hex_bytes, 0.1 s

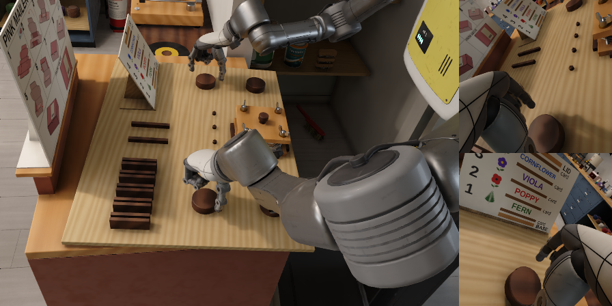R 6 677 1051, 0 100 1, -91 0 41, 53, tips 11 4 134, 16 99 136, 7 47 80, -11 43 71. L 26 679 585, 0 100 0, 66 0 -75, 53, tips 11 -3 134, 16 -98 135, 7 -47 80, -11 -44 71. Base. Camera 735, 8 69 72, 99 -11 0

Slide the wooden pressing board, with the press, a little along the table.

8058018338008008007EA8008008008008008008008008008008008007F98018318008008007BF800800800800800800800800800800800800800800800
